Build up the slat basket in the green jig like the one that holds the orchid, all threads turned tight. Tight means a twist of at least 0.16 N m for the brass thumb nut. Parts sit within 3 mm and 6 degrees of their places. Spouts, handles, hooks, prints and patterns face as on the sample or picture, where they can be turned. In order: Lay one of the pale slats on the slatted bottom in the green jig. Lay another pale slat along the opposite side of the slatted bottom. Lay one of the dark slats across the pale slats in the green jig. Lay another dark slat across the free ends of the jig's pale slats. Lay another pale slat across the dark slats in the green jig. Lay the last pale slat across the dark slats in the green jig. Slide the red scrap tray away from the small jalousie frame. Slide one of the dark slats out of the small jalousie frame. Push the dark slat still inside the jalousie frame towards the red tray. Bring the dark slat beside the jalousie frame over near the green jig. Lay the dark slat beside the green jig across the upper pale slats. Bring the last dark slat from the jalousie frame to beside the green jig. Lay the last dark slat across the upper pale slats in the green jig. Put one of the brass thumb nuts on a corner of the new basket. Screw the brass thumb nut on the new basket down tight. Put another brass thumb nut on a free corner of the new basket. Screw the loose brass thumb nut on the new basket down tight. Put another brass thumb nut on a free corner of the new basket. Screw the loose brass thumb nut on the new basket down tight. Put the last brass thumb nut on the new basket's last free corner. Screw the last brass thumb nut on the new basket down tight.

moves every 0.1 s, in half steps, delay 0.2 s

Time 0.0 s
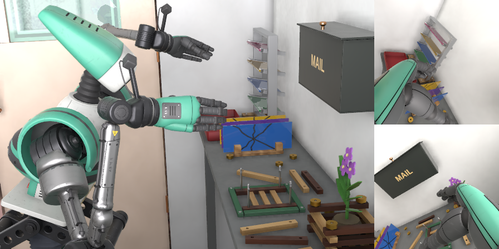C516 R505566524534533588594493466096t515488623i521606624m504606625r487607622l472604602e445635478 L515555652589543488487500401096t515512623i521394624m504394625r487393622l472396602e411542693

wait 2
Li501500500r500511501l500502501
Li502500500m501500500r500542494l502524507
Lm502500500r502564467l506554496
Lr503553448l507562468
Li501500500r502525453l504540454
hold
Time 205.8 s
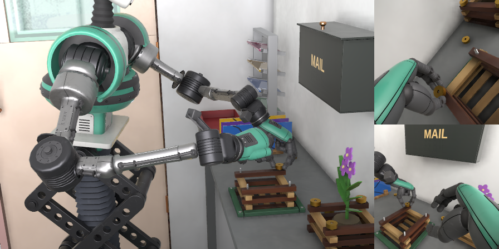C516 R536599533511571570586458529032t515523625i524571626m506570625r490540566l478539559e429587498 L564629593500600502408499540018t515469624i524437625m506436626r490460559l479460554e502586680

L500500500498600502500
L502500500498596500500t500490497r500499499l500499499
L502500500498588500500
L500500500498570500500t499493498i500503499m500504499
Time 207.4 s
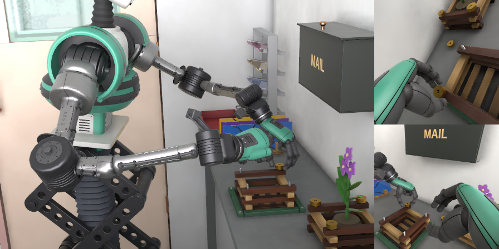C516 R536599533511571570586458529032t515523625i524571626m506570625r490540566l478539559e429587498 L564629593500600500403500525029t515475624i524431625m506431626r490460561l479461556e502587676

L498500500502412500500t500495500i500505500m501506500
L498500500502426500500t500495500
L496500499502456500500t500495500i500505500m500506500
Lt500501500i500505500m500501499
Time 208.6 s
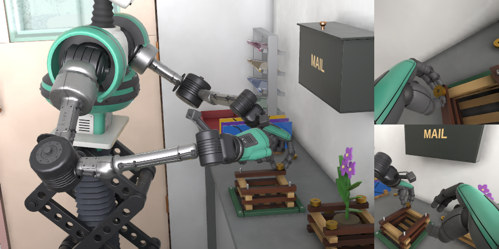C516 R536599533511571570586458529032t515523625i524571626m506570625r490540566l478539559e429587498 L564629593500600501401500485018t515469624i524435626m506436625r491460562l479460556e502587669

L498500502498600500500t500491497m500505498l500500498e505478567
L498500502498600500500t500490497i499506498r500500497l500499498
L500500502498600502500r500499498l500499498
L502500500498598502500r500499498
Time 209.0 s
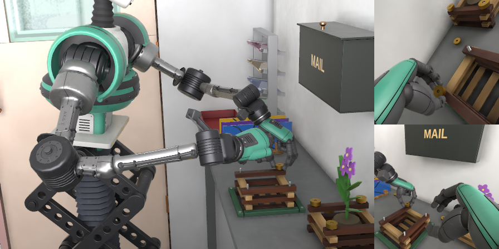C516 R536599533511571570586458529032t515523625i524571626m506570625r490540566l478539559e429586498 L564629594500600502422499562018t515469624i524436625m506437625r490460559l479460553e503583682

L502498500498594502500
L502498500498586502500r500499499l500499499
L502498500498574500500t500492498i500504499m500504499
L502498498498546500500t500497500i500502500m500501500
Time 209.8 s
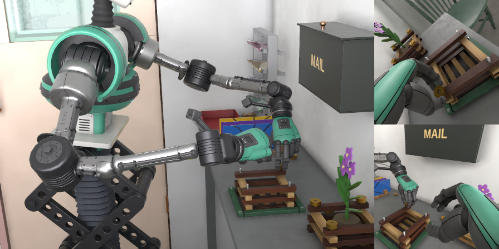C516 R536599533511571570586458529032t515523625i524571626m506570625r490540566l478539559e429586498 L564629593499600501496499600021t515471624i524435625m506436625r490459557l478459552e507578677

L498500500500410498500
L498500498500404500500i500499500
L498500498498400500500t500501500m500499500r500500501l501500501
L500498498500400498500t500501500m500499500r500500503l501501504
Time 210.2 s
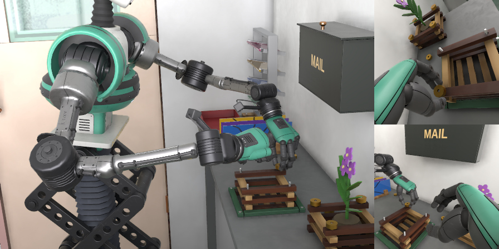C516 R536599533511571570586458529032t515523625i524571626m506570625r490540566l478539559e429586498 L564629594499600502433498574026t515473624i524432625m506433625r490460558l478459552e505581683

L500498498500400498500i500499500m500499500r500501504
L500500500502398498500t500501500m500499500l500501502e499516429
L500502500502398500500t500497500i500501500m500502500r500500506l500501504
L498498500502408500500t500495500i500504500m500505500
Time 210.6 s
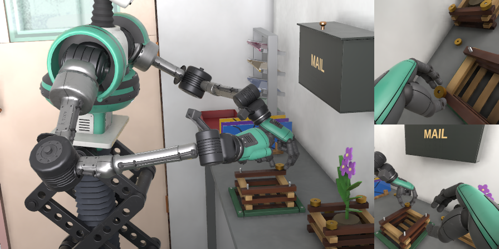C516 R536599533511571570586458529032t515523625i524571626m506570625r490540566l478539559e429586498 L564629593500600500402500520027t515474624i524432625m506432625r490460561l479460556e503586674

L496500499502422500500t500495500
L496500499502452500500t501500500i500504500m500505500
Li500504500m500502500
Lt501498499i500499500m500501499
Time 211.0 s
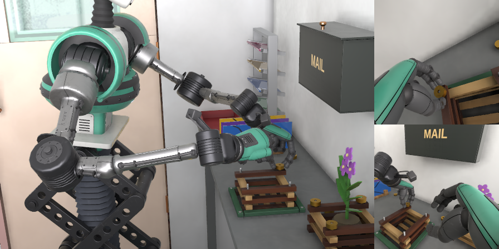C516 R536599533511571570586458529032t515523625i524571626m506570625r490540566l478539559e429587498 L564629593500600500409500459021t514471625i524435625m506436626r490460566l479461559e502586659

Lt501492498i499501499m500503498r500500499
L498500500502502500500t501488497i499503499m500505498r500500497l501500497
L500500500502526500500t501490498e506498527
L500500502500556502500i500505499r500500497
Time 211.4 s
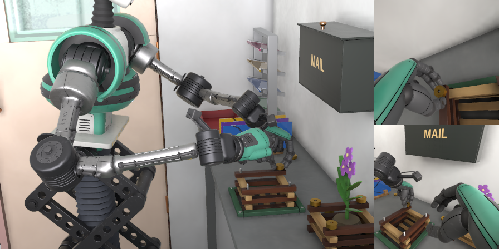C516 R536599533511571570586458529032t515523625i524571626m506570625r490540566l478539559e429587498 L564629593500600501410500457019t515470624i523435625m506436625r490460565l479461559e502586658

L499500504498580502500t500492498m500506498r500500497l501499497
L500500502498594502500t500491498e503492585
L500500502500600500500t500490498r500500497
L500500502500600500500r500500497l500500498
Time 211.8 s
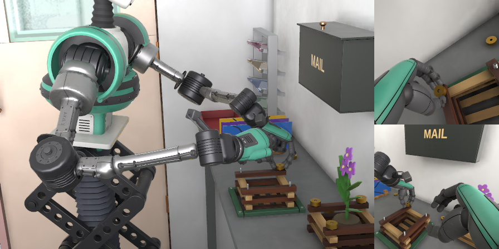C516 R536599533511571570586458529032t515523625i524571626m506570625r490540566l478539559e429587498 L564629593499600501400499508019t516470624i524436625m506436625r491460562l480460555e503586673

L500500502498600502500t499490497l500500498
L502500500498600502500r499499497
L502500500498598502500
L502500500498596502500l500499499
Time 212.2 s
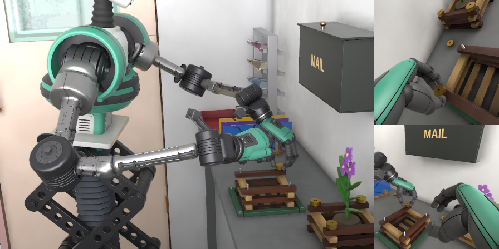C516 R536599533511571570586458529032t515523625i524571626m506570625r490540566l478539559e429587498 L564629594499600502425498566018t516469624i524436625m506436625r491460559l479460553e505581683

L502500500498588500500
L502500500498578500500t500492498i499504499m500505498r500499499
L500500498498552502500t500496499i500502499m500502499
L498500498500524502500t500501500i500499500m500499500r500500501l500501501
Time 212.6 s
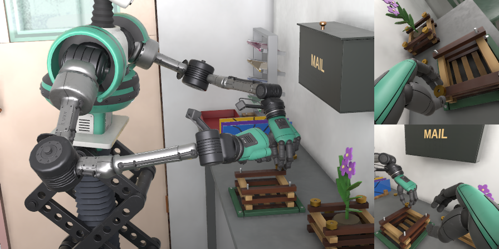C516 R536599533511571570586458529032t515523625i524571626m506570625r490540566l478539559e429587498 L564629594500600501482499598018t515470624i524436625m506436625r490459557l479459552e507578678

L498500500500482500500i500498500m500498500r500501501
L498500500500444498500t500501500i500497500m500498500
L498500500500420498500t500501500i500497500m500497500
L498500500500410500500t500503500i500497500m500497500e482524528
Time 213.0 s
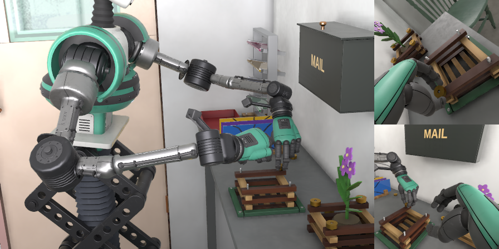C516 R536599533511571570586458529032t515523625i524571626m506570625r490540566l478539559e429587498 L564629593500600501480499598022t515472624i524434625m506434625r490460558l478460553e507578680

L500498500500404500500i500499500
L500498498500402500500i500499500r500500503l501501502
L500498498500400498500r500500504l501501505
L500498498500398498500t500501500r500501504
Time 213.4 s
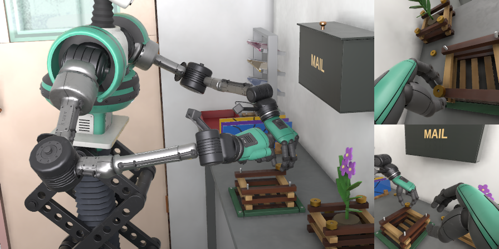C516 R536599533511571570586458529032t515523625i524571626m506570625r490540566l478539559e429587498 L564629594499600501423499564027t515474624i524432625m506431625r490460559l479461553e504583682

L500498498500398498500r500499504l500500503e501510436
L500500500502400500500t500499500m500501500r500500504l500500503
L498500500502408500500t500495500i500503500m500505500
L496500499502418500500r500500502e499496419
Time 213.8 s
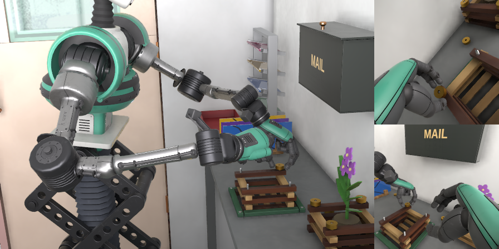C516 R536599533511571570586458529032t515523625i524571626m506570625r490540566l478539559e429587498 L564629593500600500400500496028t515475624i524432625m506431625r490460564l479461558e503586670

L496500499502444500500t500495500i500503500m500505500
Lt500501500i500504501m500505500
Lm500501500
Lt501498499i499500500m500502499
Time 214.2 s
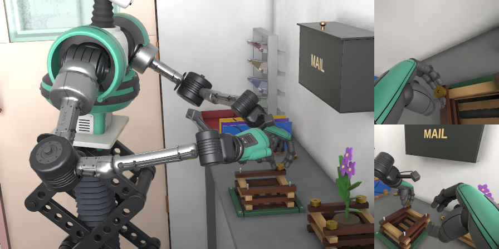C516 R536599533511571570586458529032t515523625i524571626m506570625r490540566l478539559e429587498 L564629593500600500410500457021t514471624i524434625m506435626r490460566l479461559e503586659

Lt501492498i499501499m500503498r500500499l500499499
L498500500502520500500t501489497i499503498m500505497r500500497l501500497
L500500500500550500500t501492499i499503499m500504499
L500500502500576502500t501494499m500504499r500500497l501500497
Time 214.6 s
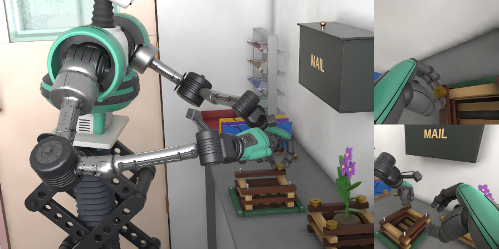C516 R536599533511571570586458529032t515523625i524571626m506570625r490540566l478539559e429587498 L564629593500600501408500461019t515469624i524435625m506436625r490460565l479461558e503586660

L500500502500592502500t500494499r500500497l501500497
L500500502500598500500t500493498i500504499m500505498e505486583
L500500502498600500500t499492498r500500497l500500498
L500500502498600502500t499491497i500505498r500500497l500500498
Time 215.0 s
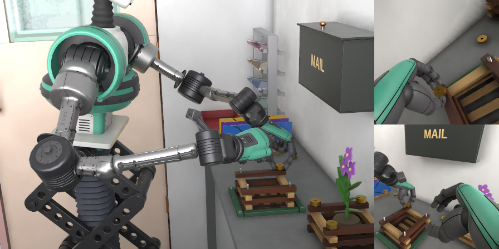C516 R536599533511571570586458529032t515523625i524571626m506570625r490540566l478539559e429587498 L564629593500600502401499514019t516469624i523435625m506436625r491460561l480461555e504585676

L500500502498600502500m500506498
L502500502498598502500i499505499r499499498l500499498
L502500502498596502500
L502500500498590502500
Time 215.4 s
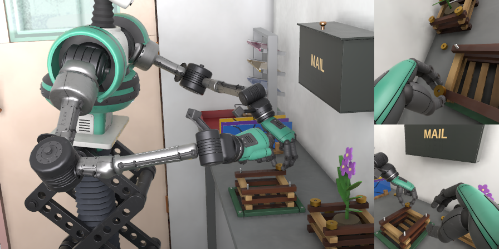C516 R536599533511571570586458529032t515523625i524571626m506570625r490540566l478539559e429587498 L564629594500600502436499576018t515469624i524435625m506436625r491460559l479461553e505580684

L502500500498582502500r500499499
L500498500498558502500t500496499i500502499m500502499
L500498498500530500500t500499500i500499500m500499500r500501500
L500498498502490500500t500501500i500498500r500501501
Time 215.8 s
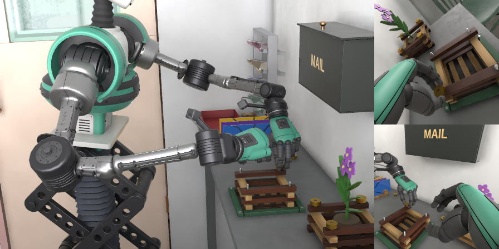C516 R536599533511571570586458529032t515523625i524571626m506570625r490540566l478539559e429587498 L564629594499600500492500600018t515469624i524435625m506437625r490459557l479460552e508577677

L500500500500450500500t500501500i500498500m500498500
L498500500500424498500t500502500i500497500m500497500
L498500500500412498500t500502500m500497500e480524532
L498498500500406500500i500499500
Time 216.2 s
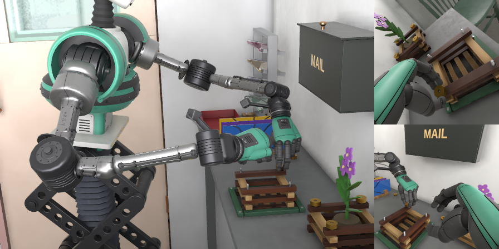C516 R536599533511571570586458529032t515523625i524571626m506570625r490540566l478539559e429587498 L564629594500600501468499595023t515471624i524433625m506434625r490460558l479460552e507578682

L498498500500402500500t500502500m500498500r500500501l500500501
L500500498500400498500r500500503l500502502
L500500498500398498500t500502500r500501504l500501505
L500500498500398500500e500514437
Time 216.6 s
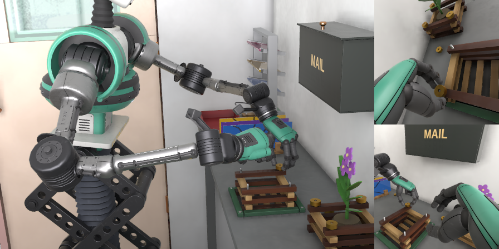C516 R536599533511571570586458529032t515523625i524571626m506570625r490540566l478539559e429587498 L564629594499600501420499560026t515473624i524432625m506432625r490460558l479460552e503584681

L500498500502398500500r500499504l501500503
L500498500502406498500t500496500i500504500m500505500r500499504l500500504
L498500500502416500500e499496417
L496502499502438500500i500504500m500505500
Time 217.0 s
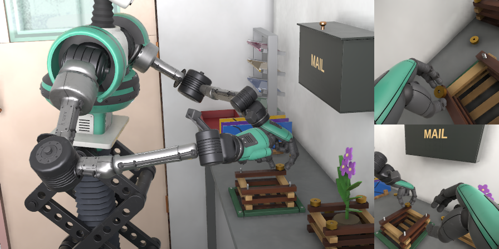C516 R536599533511571570586458529032t515523625i524571626m506570625r490540566l478539559e429587498 L564629593500600500402500483027t515474624i524432625m506432625r490460564l479461558e503587667

L496500499504470501500t501502500i500504500m500505500
Li500504500m500506500
Lt501498500i499501500m500502499
L498500500t501492499i499502499m500503498r500500499l501499498
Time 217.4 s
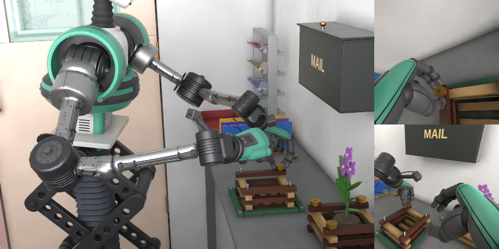C516 R536599533511571570586458529032t515523625i524571626m506570625r490540566l478539559e429587498 L564629593500600501410500456021t514473624i524436625m506436626r490460566l478461560e503586658

L498500500500504500500t501487497i499503498m499504497r500500497
L498500500500526500500i499505498m499506497l501499497
L500500500500554502500m500507497r500500497l501500497
L500500502500578502500i499506499r500500497
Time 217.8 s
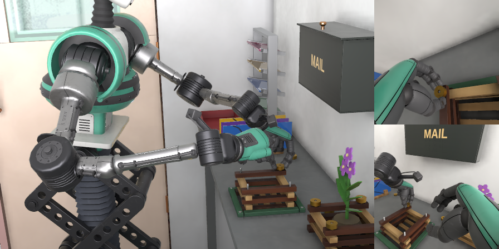C516 R536599533511571570586458529032t515523625i524571626m506570625r490540566l478539559e429587498 L564629593500600501409500459019t515471624i524437625m506437625r490460564l479460558e503586660

L500500502500594500500r500500497l500500498e505492585
L500500502498600500500t500490498r500500497l500500498
L500500502498600502500
L500500502498600502500t499490498m499506498r500499497l500499498
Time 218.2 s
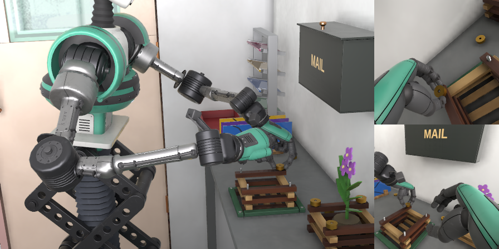C516 R536599533511571570586458529032t515523625i524571626m506570625r490540566l478539559e429587498 L564629593500600502401500517018t516470624i524437625m507437625r490460561l479460555e503585676

L500500502500600502500
L500500500500598502500
L502500500498594502500r499499498l500499498
L502500500498588502500
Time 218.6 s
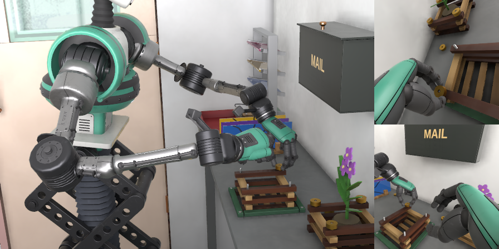C516 R536599533511571570586458529032t515523625i524571626m506570625r490540566l478539559e429587498 L564629594500600502438498579018t515470624i524437625m506437625r491459558l479459553e505580683

L502500500498578502500t500491498i499505499m500505499
L500500500498552500500t500496499i500502499m500502499r500500501l500500501
L498500500500522500500t500501500i500499500m500499500
L500500500500482502500m500498500
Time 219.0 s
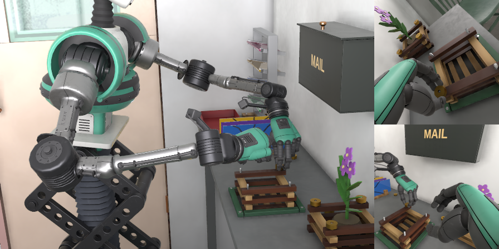C516 R536599533511571570586458529032t515523625i524571626m506570625r490540566l478539559e429587498 L564629593500600501493499600019t515471624i523437625m506438625r490459556l478459551e508578676

L500500500500446502500t500502500i500498500m500498500
L498500502500422500500t500502500i500497500m500497500
L498500500500410498500t500503500i500496500m500497500e480526530
L498500500500404500500
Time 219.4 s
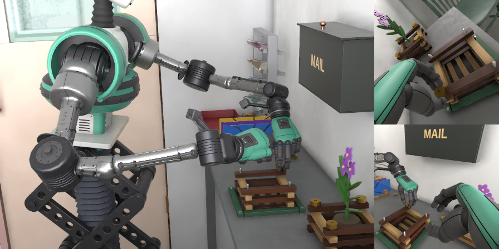C516 R536599533511571570586458529032t515523625i524571626m506570625r490540566l478539559e429587498 L564629593499600501473499596023t515473625i524435625m506435625r490459557l478459552e506579682

L500498498500400500500m500498500r500501501l501501501
L500498498500400498500m500498500r500501504l500500502
L500500498500398498500l501502503
L500500498502398500500l501502503e503508434
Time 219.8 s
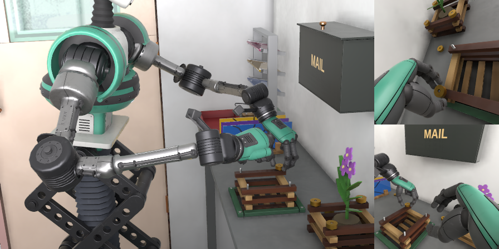C516 R536599533511571570586458529032t515523625i524571626m506570625r490540566l478539559e429587498 L564629593499600501417499556028t515475625i524431625m506433625r490459558l478459553e503585680

L500500500502398500500t500498500i500501500m500501500r500500506l501502505
L498498500502408500500t500494500i500505500m500505500r500500505
L496500499502418500500l500500503e497496419
L496500499502446500500t500495500i500505500m500505500
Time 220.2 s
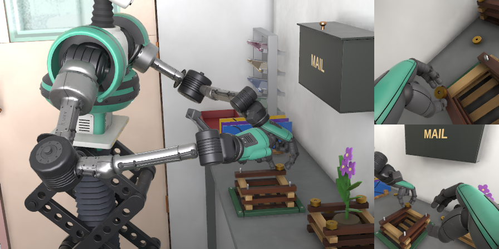C516 R536599533511571570586458529032t515523625i524571626m506570625r490540566l478539559e429587498 L564629593500600500401500487028t515475625i524432625m506432625r490460564l479461558e503587666

L498500500502476500500t500500499i500505500m500505500
Li500503500m500501500
Lt501494498i500502499m500503498
Lt502488498i499502499m500503498r500500497l500499498
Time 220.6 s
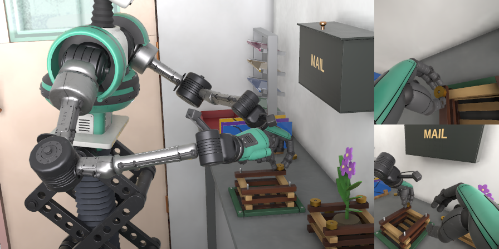C516 R536599533511571570586458529032t515523625i524571626m506570625r490540566l478539559e429587498 L564629593500600500410501456020t514472624i524437626m506436626r490460566l479461560e502586658

L498500500502522502500t501489498l501500497
L498500500500550502500t501491498i499503499r500500497
L500500502500576500500m500505498r500500497l501499497
L500500502500590500500i499505498r500500497l501500498e505494585
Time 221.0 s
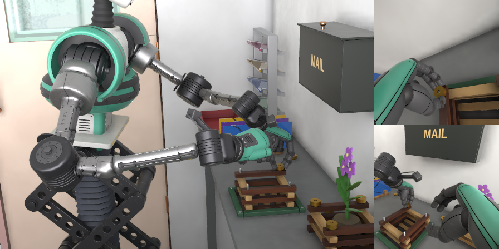C516 R536599533511571570586458529032t515523625i524571626m506570625r490540566l478539559e429587498 L564629593499600501406500466018t515470624i524436626m506436625r490460564l479461557e503587663

L500500502500598502500t500491498l500500498
L500500502498600502500m500505498r500500497l500500498
L500500502498600502500t500489497i499506498m500506498l500500498
L500500502498600502500i499506499r500499497l500499498
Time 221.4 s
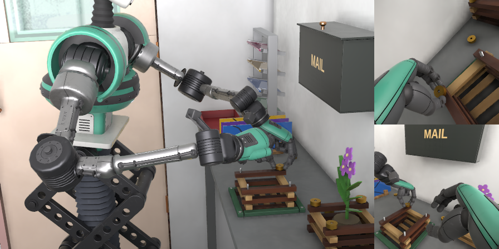C516 R536599533511571570586458529032t515523625i524571626m506570625r490540566l478539559e429587498 L564629593499600502405499531018t516469624i524436625m506436625r490460561l479461555e503585679

L500500500498598502500l500499498
L502500500498596500500
L502500500498590500500r500499499l500499499
L502500500498582502500t500490497
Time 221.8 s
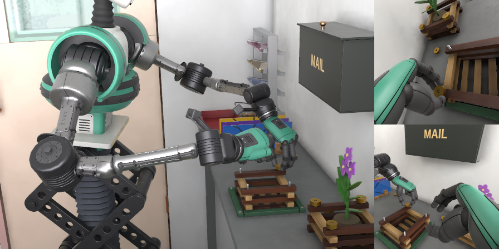C516 R536599533511571570586458529032t515523625i524571626m506570625r490540566l478539559e429587498 L564629593500600502457498590018t515469624i523437625m506436625r490459557l479459552e506580682

L500498500498558502500t500495499i500503499m500502499
L500498500500530500500t499500500i500499500m500499500r500501500l500501500
L500500500500490500500t500501500
L500500500500452500500t500501500i500498500m500498500
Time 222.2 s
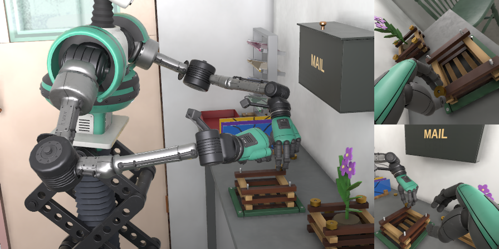C516 R536599533511571570586458529032t515523625i524571626m506570625r490540566l478539559e429587498 L564629593499600500497500600019t515470624i524437625m506436625r490459557l478459552e508578676

L498500502500424498500t500502500i500498500m500498500
L498500502502412498500t500503500i500496500m500497500e481524534
L500500500500406500500m500497500
L500500498500400500500r500500501l500500501
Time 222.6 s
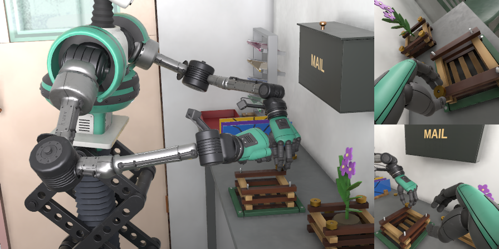C516 R536599533511571570586458529032t515523625i524571626m506570625r490540566l478539559e429587498 L564629594500600501460499592023t515472624i524434626m506434625r491460557l478460552e505581683

L500498498500398498500r500500503l501501503
L498498498500400498500t500501500r500501504
L500498498500400500500r499499505l501501506e500510437
L500500498502398500500r500500505
